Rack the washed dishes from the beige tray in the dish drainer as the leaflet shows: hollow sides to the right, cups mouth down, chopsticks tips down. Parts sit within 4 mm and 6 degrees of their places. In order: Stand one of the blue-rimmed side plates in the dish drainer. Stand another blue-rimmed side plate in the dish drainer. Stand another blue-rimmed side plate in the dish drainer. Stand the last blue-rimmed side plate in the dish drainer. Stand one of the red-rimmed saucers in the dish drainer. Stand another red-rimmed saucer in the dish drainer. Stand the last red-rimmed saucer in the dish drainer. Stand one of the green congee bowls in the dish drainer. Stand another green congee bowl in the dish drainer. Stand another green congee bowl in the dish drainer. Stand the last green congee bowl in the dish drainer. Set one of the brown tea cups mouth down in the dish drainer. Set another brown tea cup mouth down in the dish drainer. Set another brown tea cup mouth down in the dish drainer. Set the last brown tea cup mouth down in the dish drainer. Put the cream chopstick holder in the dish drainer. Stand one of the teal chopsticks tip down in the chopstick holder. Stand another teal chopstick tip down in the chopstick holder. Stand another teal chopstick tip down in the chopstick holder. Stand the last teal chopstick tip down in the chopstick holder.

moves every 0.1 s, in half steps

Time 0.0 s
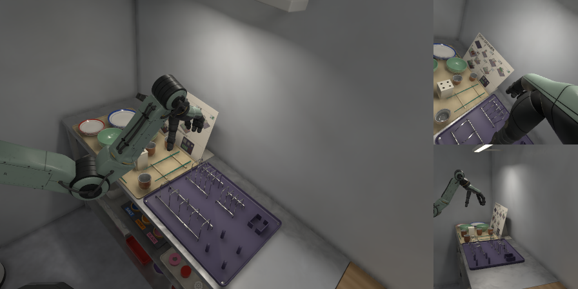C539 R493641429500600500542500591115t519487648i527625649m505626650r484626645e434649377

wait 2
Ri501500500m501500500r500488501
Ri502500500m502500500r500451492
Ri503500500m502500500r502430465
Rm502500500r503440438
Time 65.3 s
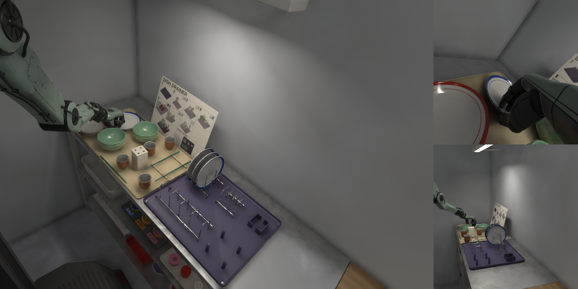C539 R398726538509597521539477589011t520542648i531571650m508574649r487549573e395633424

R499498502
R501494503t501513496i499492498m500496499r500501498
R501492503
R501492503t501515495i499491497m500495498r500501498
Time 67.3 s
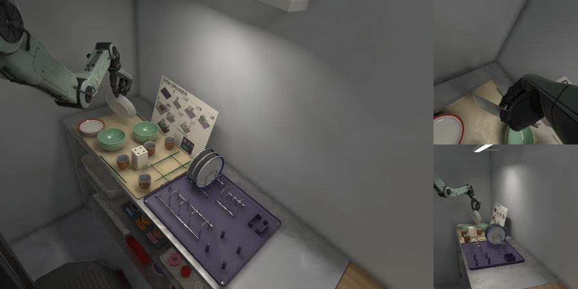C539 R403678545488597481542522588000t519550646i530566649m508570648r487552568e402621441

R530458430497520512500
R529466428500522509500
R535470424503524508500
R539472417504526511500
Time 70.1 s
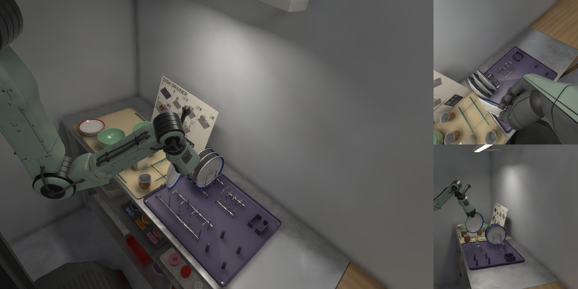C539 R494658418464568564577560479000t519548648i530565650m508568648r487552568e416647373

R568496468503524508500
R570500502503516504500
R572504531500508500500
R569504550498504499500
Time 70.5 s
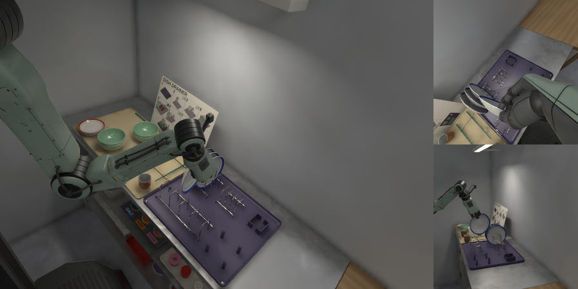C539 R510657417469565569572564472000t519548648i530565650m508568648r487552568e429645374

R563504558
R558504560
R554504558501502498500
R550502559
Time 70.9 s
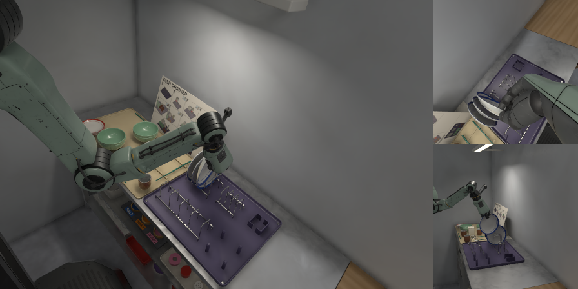C539 R523659430469566569571564471000t519548648i530565650m508568648r487552568e440640380

R543500555
R533500544
R520502529
R508500512
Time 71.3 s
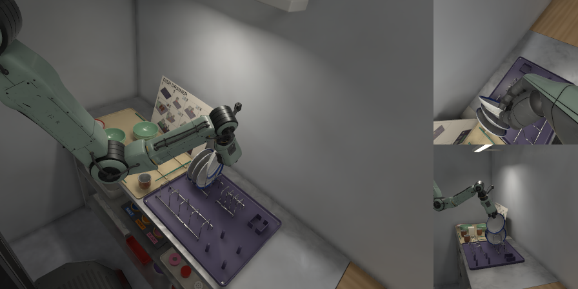C539 R530659440469566569571564471000t519548648i530565650m508568648r487552568e447637384

Rt503514495
hold
R500498500
R500500504501506498500
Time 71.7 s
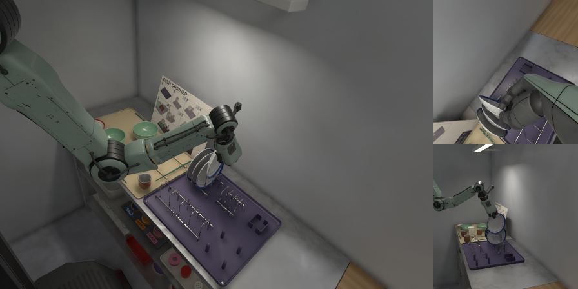C539 R530659440470566569572563471000t519548648i530565650m508568648r487552568e447637384

R494504513499520497500
R489508519497528496500
R486512520495528496500
R491522515497522496500
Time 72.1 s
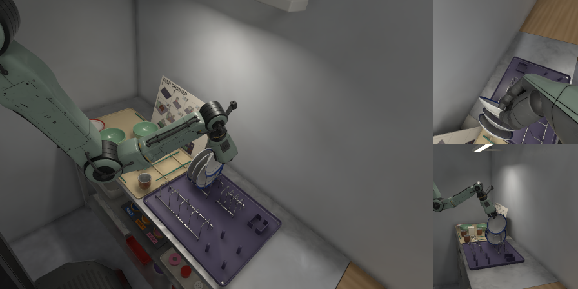C539 R529661443484568571567561457000t519548648i530565650m508568648r487552568e441639386

R497532505498512499500
R504542497
R507548494
R505552494
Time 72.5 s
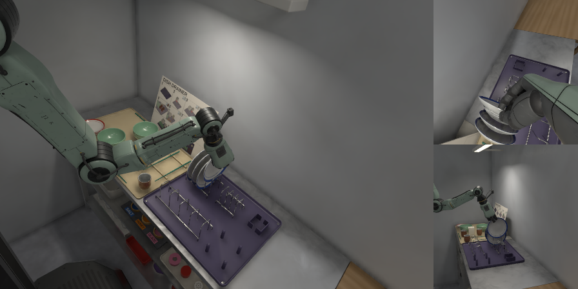C539 R530670444488569572564560453000t519548648i530565650m508568649r487552568e438641385

R502554496
R498552499
R498546499
R501538498
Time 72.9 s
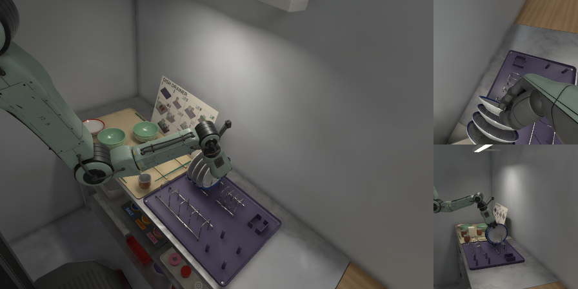C539 R530682444488569572564560453000t519548648i530565650m508568648r487552568e435642384

R501528498
R498518499
R498508499
hold
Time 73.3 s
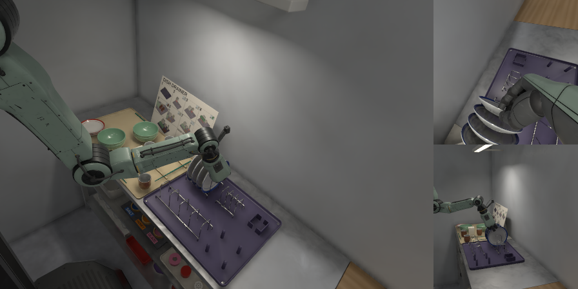C539 R530687443488569572564560453000t519548648i530565650m508568648r487552568e435642384

hold
Rt501508498i499495498m500498499
Rt500501500i500499500m500499500
Rt500499500i500501500m500501500
hold
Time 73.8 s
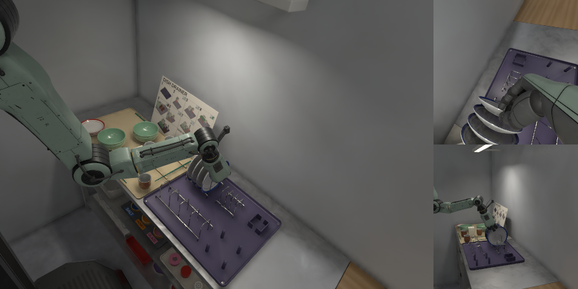C539 R530687443488569572564560453002t519546648i530566650m509569649r487552568e434642384

Rt500500499i500501500m500501500
Rt500499500i500502500m500501500
Rt501497500i500503500m500503500
R500500500
Ri500502500m500501500r500499501
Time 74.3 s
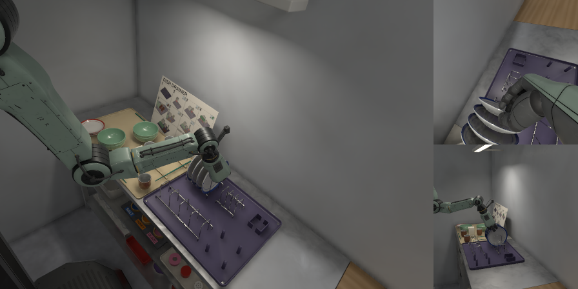C539 R530687443488569572564560453008t519543648i530569650m509572649r487552568e434642384

Rt500498500i500503500r500498506
R500498500t500497501i500503500m500501501
R499494502r500499507
R499486502t500498500i500502500r500499506
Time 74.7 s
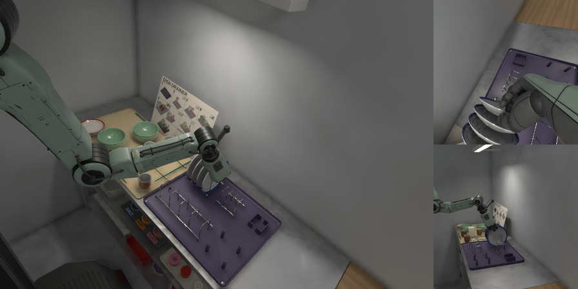C539 R530686444488569572564560453013t519540649i530572650m509572650r487549575e434642384

R499474502t500499500m500501500r500499505
R500464500r500499503
R500462500
R500470500r500500501
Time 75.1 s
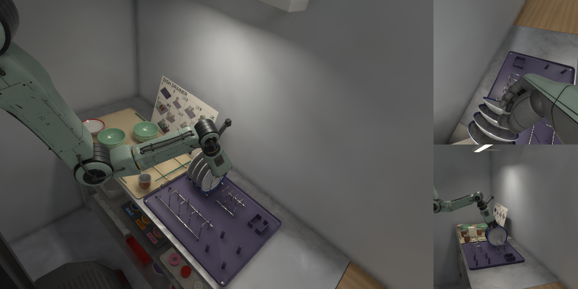C539 R530678444489569572564560453015t519539649i530573650m509573650r487548579e435642384

R500484500
hold
hold
hold
R480490510501492494500t500499500m500501500
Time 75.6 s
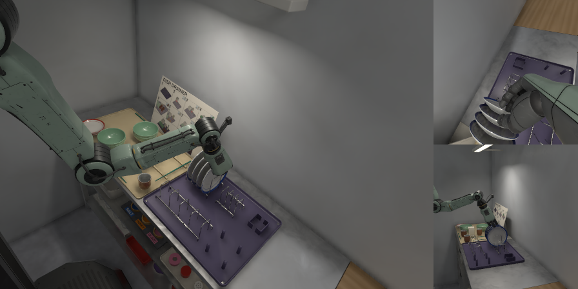C539 R530677444488569572564560453015t519539649i530573650m509573650r487548580e436642384

R460480519501482489500i500501500
R447474524500476487500
R443472528500474485500t500499500i500501500m500501500
R440476529500474485500
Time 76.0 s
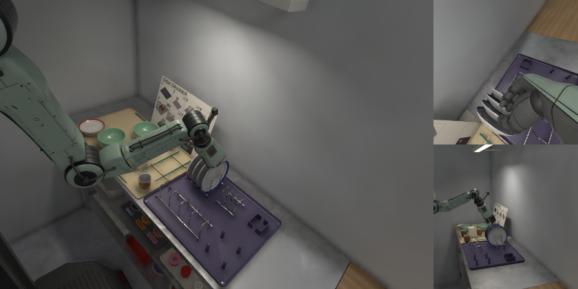C539 R519672449484570569577553465017t519538649i530574650m509574650r487548580e428644383

R440478529502472486500t500499500i500501500m500501500
R425476538501466483500t500499500i500501500m500501500
R406474545501458478500
R398478549500456476500t500498500i500502500m500502500
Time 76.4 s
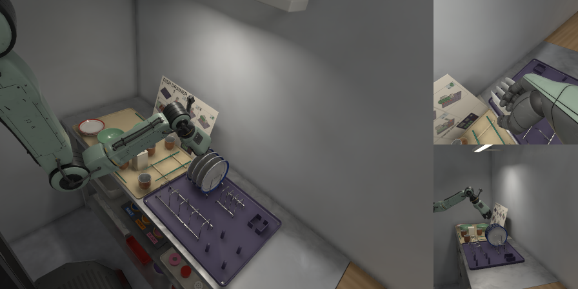C539 R502667457477573564591540487019t519537649i530575650m509575650r487548580e417647380

R394484552501456474500i500501500
R391490553503454475500t501498500i500502500m500502500
R392494551502454477500
R391500553502454477500t500498500i500502500m500502500
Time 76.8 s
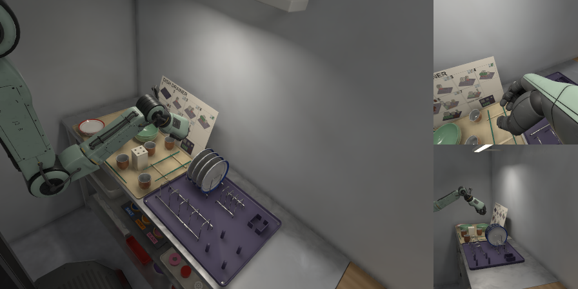C539 R477664468472579555596521519023t520535649i530577650m509577650r487548580e405648374

R391508555502454477500t500499500
R391514553502456477500t500498500i500502500m500502500
R390518552502456477500
R390524552502456477500t500498500i500502500m500502500
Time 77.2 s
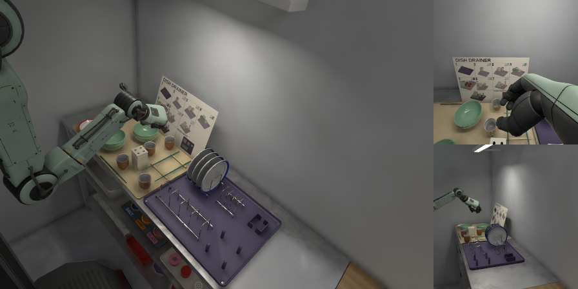C539 R453667479471585544586503551027t519533649i530579650m509580650r487548580e400648368

R391530553501456478500
R394536552501456478500
R394542552501458478500
R395546550502458477500
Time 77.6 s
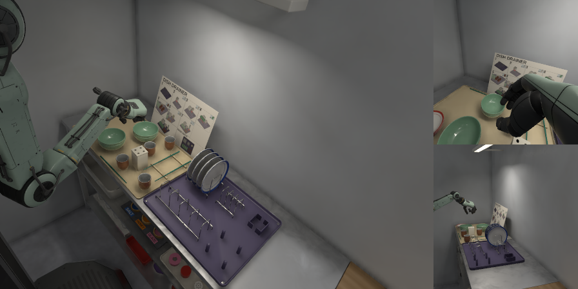C539 R429675490474590535564489576029t519532649i530580650m509581650r487548580e400648366

R395548550502458477500
R396554549501458478500
R398558548500458480500
R403562547501458478500
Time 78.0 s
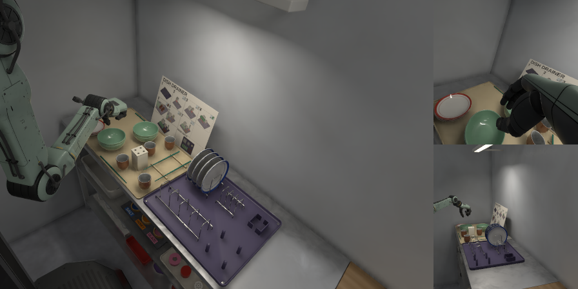C539 R406687500481594527533480592029t519532649i530580650m509581650r487548580e402648371

R405566548503460479500
R405570544502460481500
R408572541500462480500
R419568537500466480500
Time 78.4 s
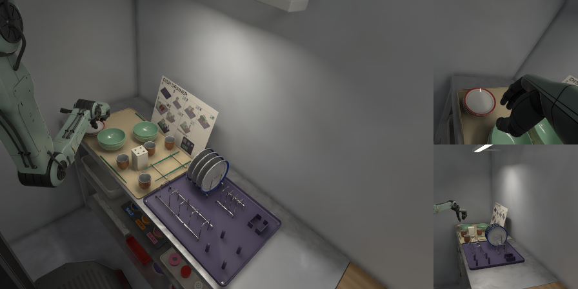C539 R385702510490597523500477597029t519532649i530581650m509581650r487548580e401648382

R432562532501470483500
R451548526501476489500
R468530516501484494500
R486514507
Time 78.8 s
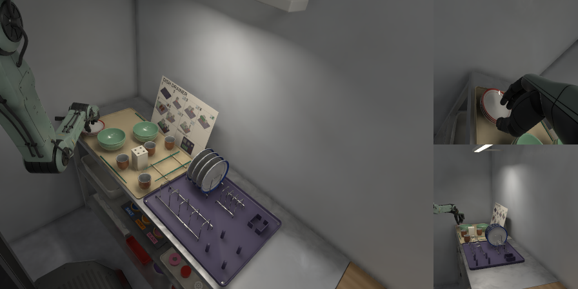C539 R374713516496597522480478595029t519532649i530581650m509581650r487548580e399646392

R497504501
hold
hold
R499518502
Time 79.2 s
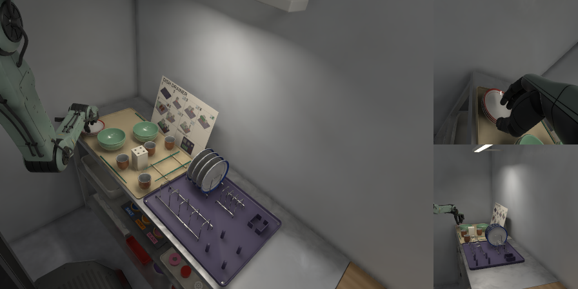C539 R373713516495597522479477595029t519532649i530581650m509581650r487548580e399646392

R499536502
R500542500
R500538500
R498528504
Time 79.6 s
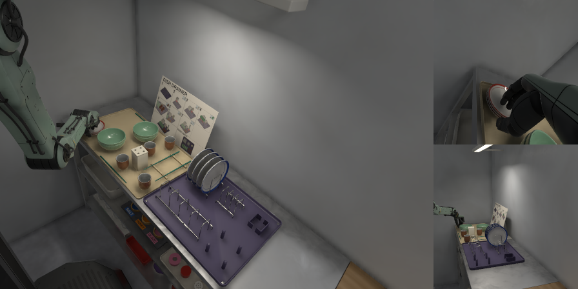C539 R373722516495597522479478595029t519532649i530581650m509581650r487548580e399645395

R499514506
R500506504
hold
hold
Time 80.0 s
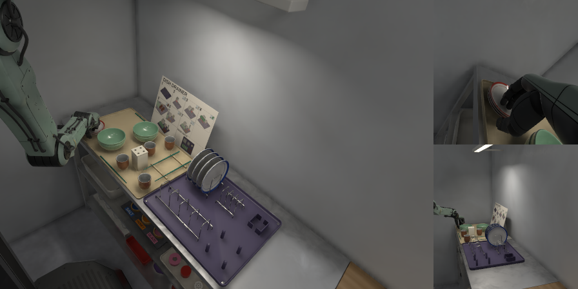C539 R373724517495597522479477595029t519532649i530581650m509581650r487548580e398645397

Rt500503500i500498500m499499500
Rt500506500i500495500m499495500
Rt500506500i500495500
Rt500505500i500494500m500495500
Rt500505500i500494500m500495500
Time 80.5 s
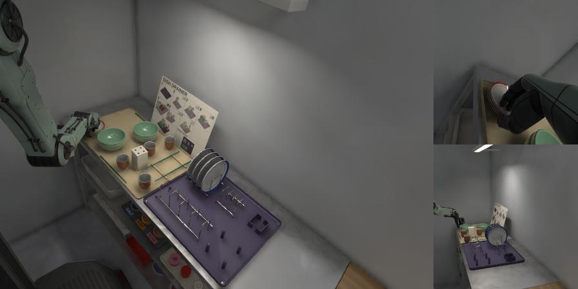C539 R373724517495597522479477595018t519538649i530575650m508576650r487548580e398645397

Rt500505500i500494500m500495500
Rt500502500i500494500m500495500
Rt500499499i500499499m500495500
Rm500495500
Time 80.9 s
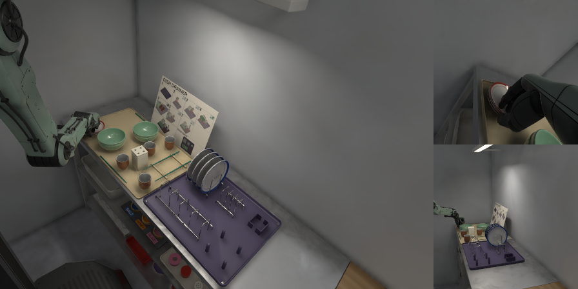C539 R373723517495597522479477595011t519540649i531569650m508570650r487548580e398645397

Rt500503499i500498499m500500499
Rt501509498i500495499m500499498r500500499
Rt501510498r500500497
Rm500498499r500500496
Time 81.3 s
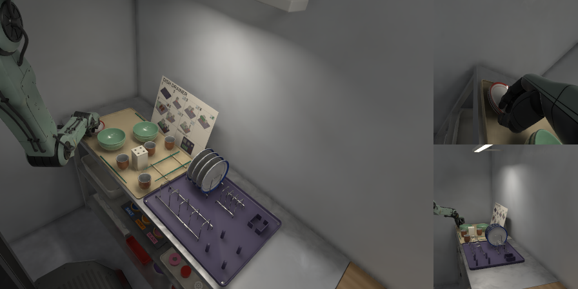C539 R373724517495597522479477595008t520541648i531568650m508570649r487548578e398645397

Ri499495499m500497499
Rt501509498m500496499r500500497
Rt501510498i499494499r500500497
Rt501510497r500500497
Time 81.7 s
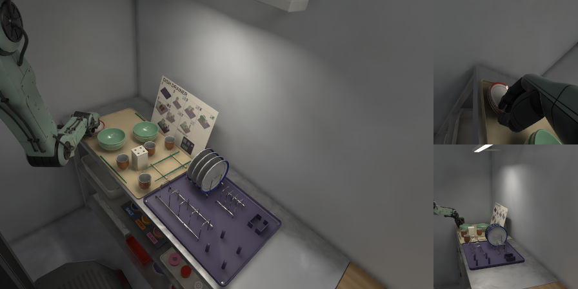C539 R373723517495597522479477595008t520542649i531568650m508569650r487549574e398645397

Ri499495498r500501497
Rt501512496i498494497m499495498r500501497
R499500502t501510497i499495498m500496498r500501497
R499498502i499495498r500501497
R499496502
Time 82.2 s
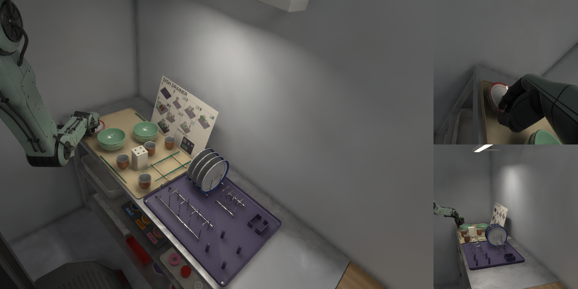C539 R373723517495597522479477595007t520542648i531567650m508569649r487550569e398645397

R499496502r500501498
R499496502
R499496502
R499496502
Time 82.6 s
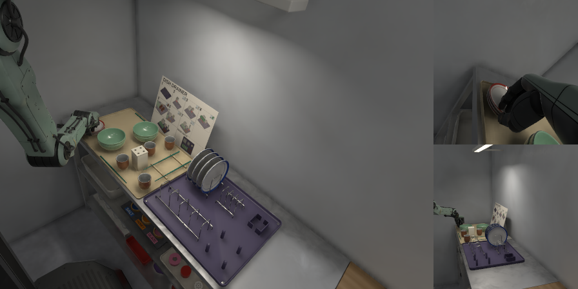C539 R373722517495597522479477595006t520542648i531567649m509569649r487551567e398645397

R499496502
R499494502
R500488500
R501474498
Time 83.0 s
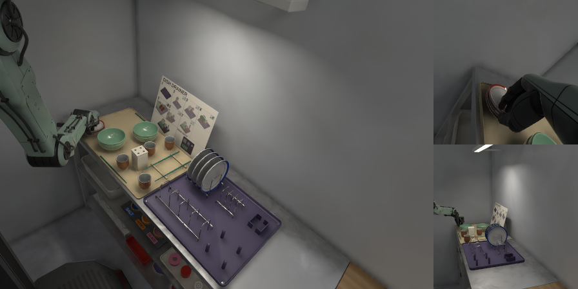C539 R373721517495597522479477595005t520543648i531567649m509569649r487551567e398645396

R502458496
R501444498496500498500
R498436504490500498500i499496499m499497499r500501500
R496436518482500496500t500506498i499495498m499497499
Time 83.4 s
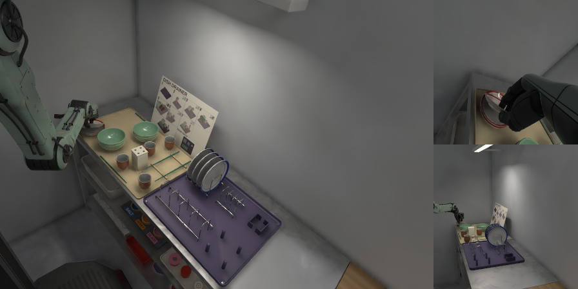C539 R373709517496598519479480596001t520547647i530566649m508567648r487551567e399646394

R493438530476500495500t500507498i499494498m499497499
R491444533469498495500m500496498
R495452531466498493500t501508498
R495454524466500493500i499494498m500495498
